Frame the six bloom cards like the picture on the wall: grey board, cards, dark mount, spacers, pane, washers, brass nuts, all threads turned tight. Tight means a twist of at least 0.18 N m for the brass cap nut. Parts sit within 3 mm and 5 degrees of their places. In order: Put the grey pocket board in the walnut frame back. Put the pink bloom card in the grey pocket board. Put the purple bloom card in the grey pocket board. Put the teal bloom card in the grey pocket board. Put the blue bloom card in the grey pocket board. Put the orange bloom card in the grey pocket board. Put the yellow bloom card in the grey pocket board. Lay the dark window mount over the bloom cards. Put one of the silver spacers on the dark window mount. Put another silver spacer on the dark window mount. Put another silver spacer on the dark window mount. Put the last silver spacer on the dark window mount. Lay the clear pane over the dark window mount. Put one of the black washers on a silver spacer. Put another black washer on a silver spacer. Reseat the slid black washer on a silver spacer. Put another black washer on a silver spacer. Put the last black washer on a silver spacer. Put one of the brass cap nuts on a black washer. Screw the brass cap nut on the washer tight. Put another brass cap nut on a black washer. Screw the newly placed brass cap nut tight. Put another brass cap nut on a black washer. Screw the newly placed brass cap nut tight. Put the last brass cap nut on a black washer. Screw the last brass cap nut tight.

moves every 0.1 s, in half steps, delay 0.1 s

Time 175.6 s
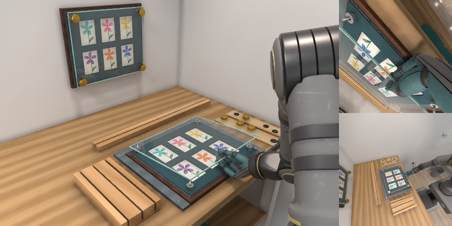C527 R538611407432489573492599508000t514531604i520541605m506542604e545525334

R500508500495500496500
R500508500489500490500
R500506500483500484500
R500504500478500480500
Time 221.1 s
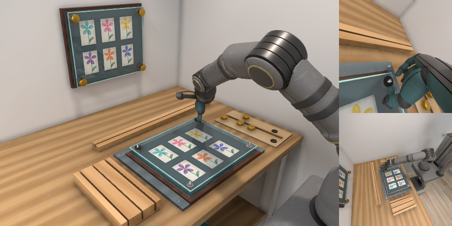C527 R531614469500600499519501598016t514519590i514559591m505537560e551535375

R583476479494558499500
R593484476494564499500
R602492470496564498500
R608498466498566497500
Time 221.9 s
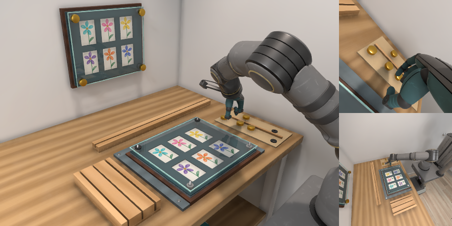C527 R562611459499600497577503563016t514519590i514560591m505537562e548536369

R619522453503566498500
R616526452503564498500
R606532455503560498500
R590538463502552496500
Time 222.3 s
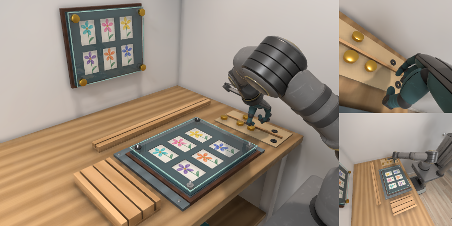C527 R581615452499600499595501532016t514519590i514560591m505537562e547538370

R561540477501536497500
R532536487
R513524494
hold
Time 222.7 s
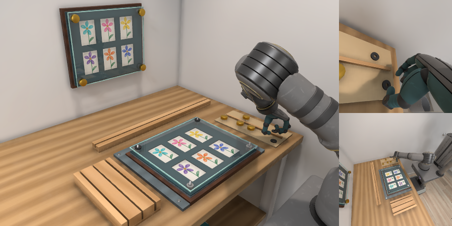C527 R591621448500600500599500512016t514519590i514560591m505537562e546541374

hold
hold
hold
R498508501
R498518501
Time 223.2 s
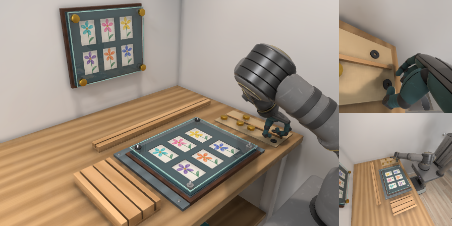C527 R591622448500600500599500512016t514519590i514560591m505537562e545541374

R498524501
R500526500
R501518502
hold
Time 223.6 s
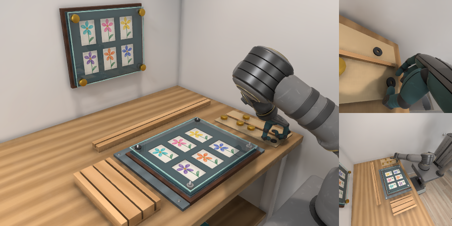C527 R591625448500600500599500512016t514519590i514560591m505537562e545543375

R501504502
hold
hold
Rt501505500i500496501
hold
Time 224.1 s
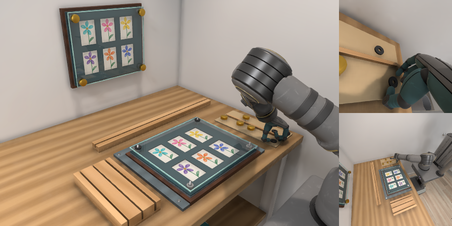C527 R591626448500600500599500512016t514519590i514559591m505537562e545543376

hold
Ri500495500
R498502501500500500500t500501500
Rt500502500i500496500
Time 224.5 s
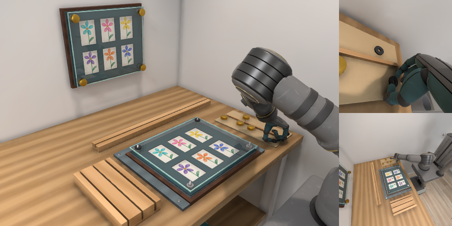C527 R591626448500600500599500512008t514524590i515554591m505537562e545543376

Rt500499500i500499500
Rt500501499i500498499m500500498
Rt500502499m500500497
Rt500504499i500496499
Rm500500497
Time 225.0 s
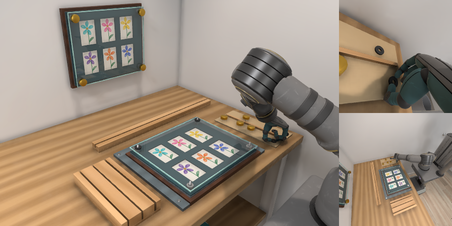C527 R591626448500600500599500512008t514524590i515553591m506537560e545543376

Ri501496499
Rm500500497
Rt501503499
R500494500
R497484499m500501498
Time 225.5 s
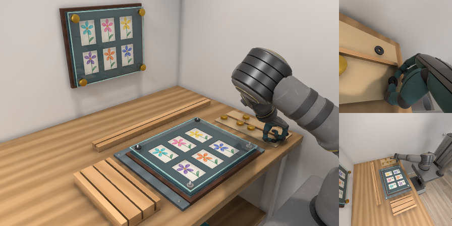C527 R591626448500600500599500512008t514524590i515553591m506537556e545543375

R486464497498496501500
R466446490497492502500
R430440478491484505500
R394444465488478507500
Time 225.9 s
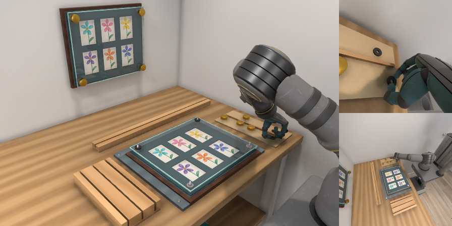C527 R587620447499600499599501515008t515524590i515552591m506538554e546539370

R369454452488470507500
R360464441489466505500
R360474429491462501500
R362484421494460499500
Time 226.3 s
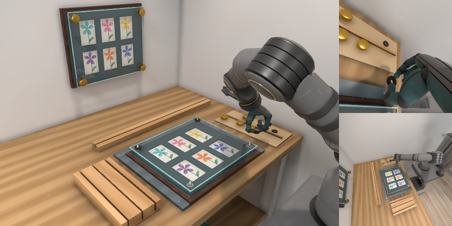C527 R570614440497600493596505528008t515524590i515552591m506538554e547535361

R367492410496456498500
R371498401498454497500
R379504391500452496500e523504404
R385506385504450495500
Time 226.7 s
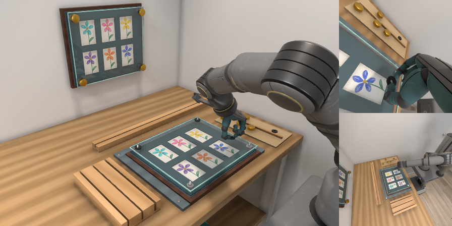C527 R548612426500600491586504550008t515524590i515552591m506538554e550534346

R392506379505448497500
R398504373507446500500
R406498367508444505500
R415496369507446507500
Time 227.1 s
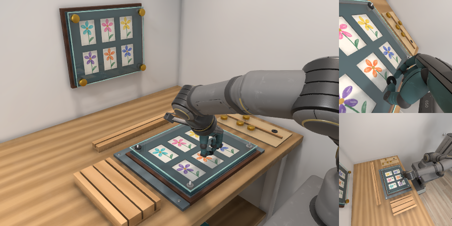C527 R528612404505600495566500575008t515524590i515552591m506538554e558535327

R435502390505456509500
R452512419505468509500
R474512455503480505500
R487508480
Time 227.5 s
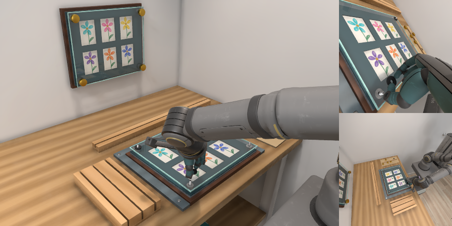C527 R517613386501600500546499589008t515524590i515552591m506538554e565535319

hold
hold
R501500502498500501500
hold
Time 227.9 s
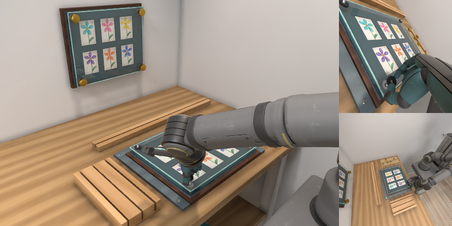C527 R516614385501600500543499590008t515524590i515552591m506538554e566535319

hold
R504504502
R506510501
R506514501
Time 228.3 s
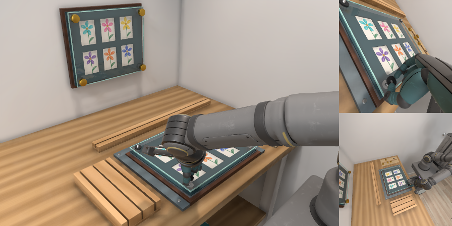C527 R516614385500600500543500590008t515524590i515552591m506538554e566535319

R504518502
R502518503
R501518502
R501512502
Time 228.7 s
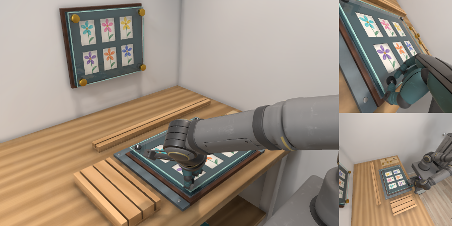C527 R517617384500600500543500590008t515524590i515552591m506538554e565535319

hold
hold
hold
hold
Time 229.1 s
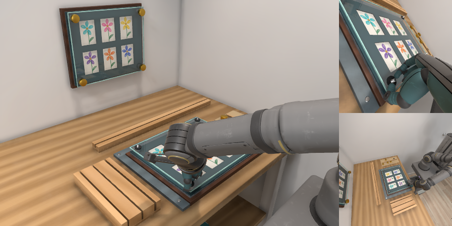C527 R517618384500600500543500590008t515524590i515552591m506538554e564536318

Rt500501500i500499500
Rt500499500i500501500
Rt500498500i500502500
Rt500497500i500503500
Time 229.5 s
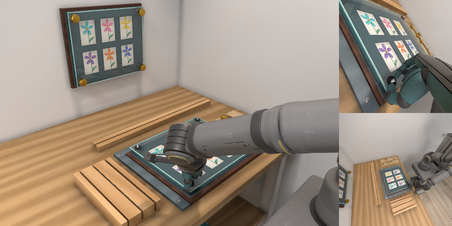C527 R517618384500600500543500590008t515524590i515552591m506538554e564536318

R500496504t499495500i499507500m500499504
R507476515500504500500m500499506
R513456532500512496500t499498500m500499506
R530452568501526490500m500500504
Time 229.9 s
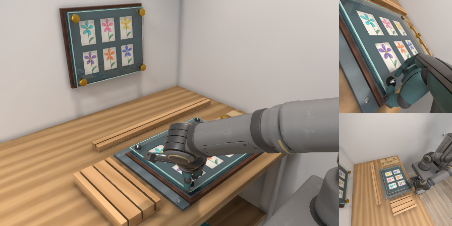C527 R517617385500600500544500590016t514519590i515559591m506537559e565535319

R547460603499540484500
R565472624499552479500
R578482630497556480500m500500501
R591488629497558483500
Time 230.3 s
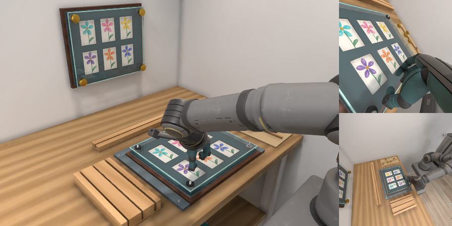C527 R525610401509600499563495578016t514519590i514560591m506537562e555536328

R599494627496560486500
R607500620495560489500
R614506616496560493500
R619510610498558497500e459530610
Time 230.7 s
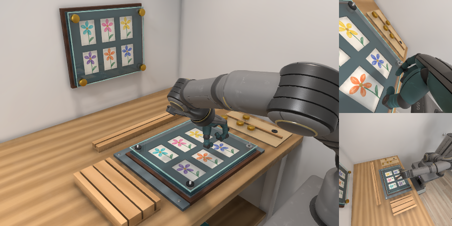C527 R540609421515598492584491553016t514519590i514560591m506536562e545540345

R623514605500558500500
R626518601505556504500
R626520598507554507500
R629520594510552508500
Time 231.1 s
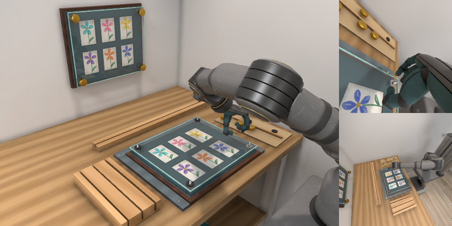C527 R560612438511599487597492523016t514519590i514560591m506536562e541544364

R630520593512552509500
R631518591514550508500
R632520588517550508500
R623524577518544506500
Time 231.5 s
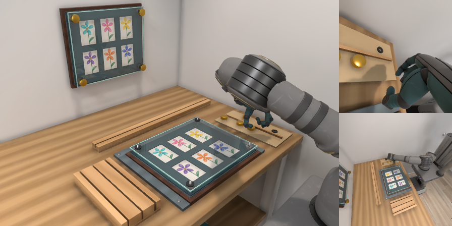C527 R580615453504600491600496494016t514519590i514560591m506536562e545548384

R607530563517538504500
R573532542513524502500
R539532521
R514522508
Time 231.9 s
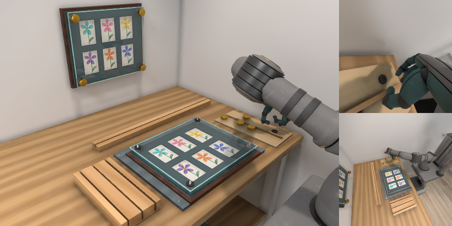C527 R596620463500600499597500474016t514519590i514560591m506536562e550552396

hold
hold
hold
hold
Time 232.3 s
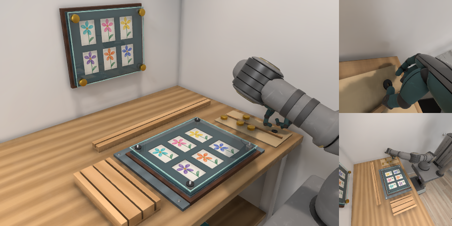C527 R597622464500600500596500473016t514519590i514560591m506536562e550553396

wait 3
R498498501
hold
hold
R500500500
hold
hold
R500508500
R500516500500502500500
R500522500
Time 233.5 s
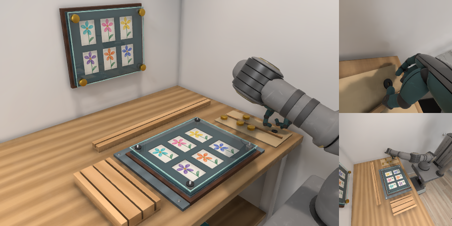C527 R597623464500600500596500473016t514519590i514560591m506536562e550553396

R500524500
R500518500
hold
R500506500
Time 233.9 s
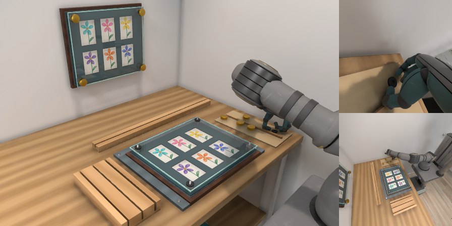C527 R597626464500600500596500472016t514519590i514560591m506536562e550555397

hold
hold
R500484500t500495501i499504500
R500466500t500494501
R500464500t499494500
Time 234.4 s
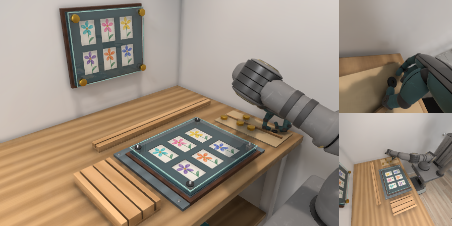C527 R597624464500600500596500472021t514516591i514562591m506536562e550554396

R500476500t500499499
hold
hold
Rt500501500
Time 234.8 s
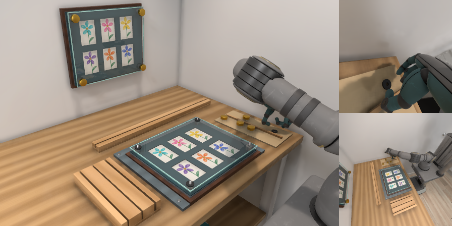C527 R597621464500600500596500472023t514515590i513564591m506536562e550552396

hold
Re506490501
Re525466506
Re541444510
Re558434514
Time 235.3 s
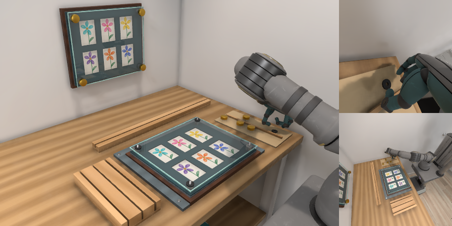C527 R597621464500600500596500472022t514515590i513564591m506536562e551551396

Re565434514
Re569442516
Re572448517
Re572456517
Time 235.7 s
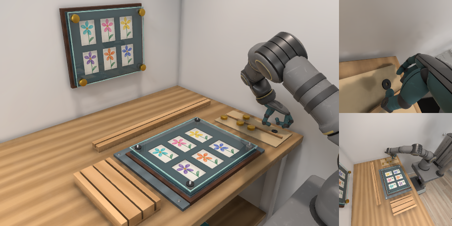C527 R597621464500600500596500472022t514515590i513564591m506536562e564538399

Re573464516
Re573470516
Re573478516
Re572482517
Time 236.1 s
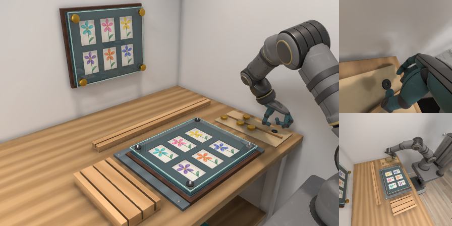C527 R597621464500600500596500472022t514515590i513564591m506536562e576533402

hold
hold
hold
hold
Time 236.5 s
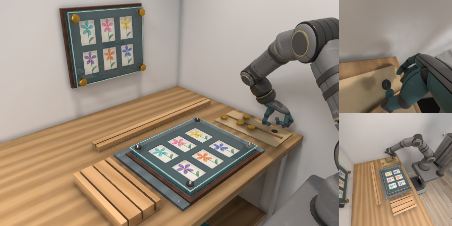C527 R597621464500600500596500472022t514515590i513564591m506536562e582532403

hold
R497476502493482507500i500499500
R493454504486462511500t500502500
R491438505482448516500t500505499i501495499m500500499
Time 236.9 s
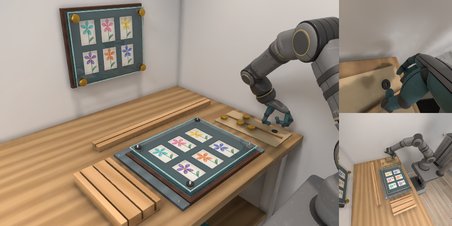C527 R596618464498600497598502480022t513515590i514563591m506536562e583530402

R490438504480442517500t500501500i500498500m499500500
R492446502483440518500t500503500i500496500
R493454504485440518500t501510498i502490497m500500498
R495464503489440521500t500501500i500499500m500500501e534470467
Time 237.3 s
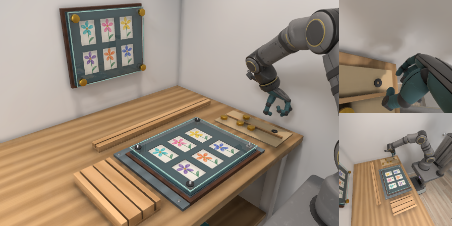C527 R595609464491598485599511512014t514520590i514557591m505536562e587524396

R497474502491440520500
R498486501495438519500t500496501i499505502m500500501
R499494498498438520500
R501504497502438518500
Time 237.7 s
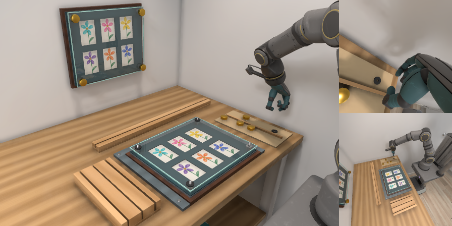C527 R594606464487597478589521540015t514520590i514559591m505536562e591521393

R501512497506438517500
R502518499509438515500
R503522498513438513500
R504524500515438509500
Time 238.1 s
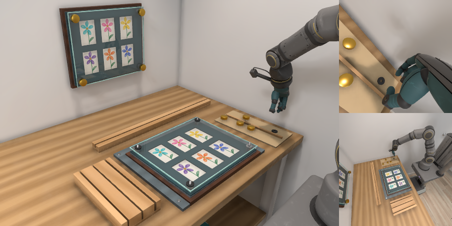C527 R594608464486596476564527572016t514519590i514559592m505536562e595517387

R506524499517440508500
R504522500518442506500
R506520499517446504500
R504518500515452502500
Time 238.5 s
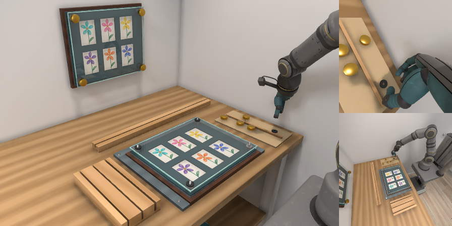C527 R595612464490598481536521591016t514519590i514559592m505536562e598516384

R504516500513456502500
R503514501512460500500
R503510501512462500500
R503510501512462500500
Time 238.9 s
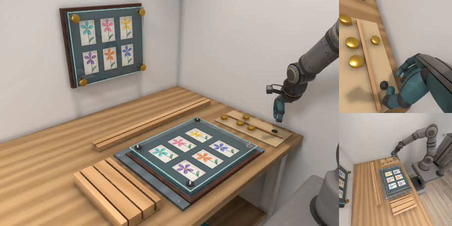C527 R596615464493599486513515598016t514519590i514559592m505536562e602516383

R503508501512464500500
R503508501511464498500
R503508501511464498500
R503506501512460497500
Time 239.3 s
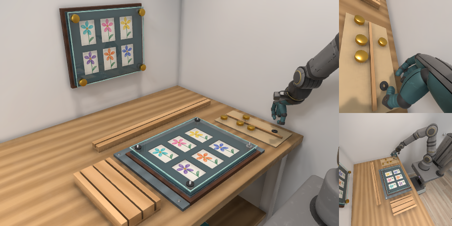C527 R596616464496600491493508599016t514519590i514559592m505536562e608516383

R503506501512458497500
R501512502512460497500
R501518502512464497500
R501526502509476499500
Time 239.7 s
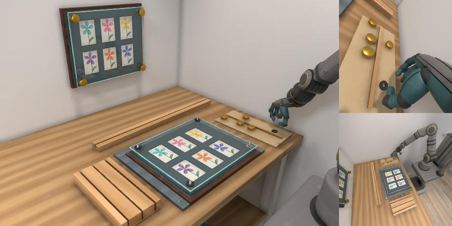C527 R597618464499600497471502596016t514519590i514559592m505536562e618519383

R501528502
R498522501502494499500
hold
hold
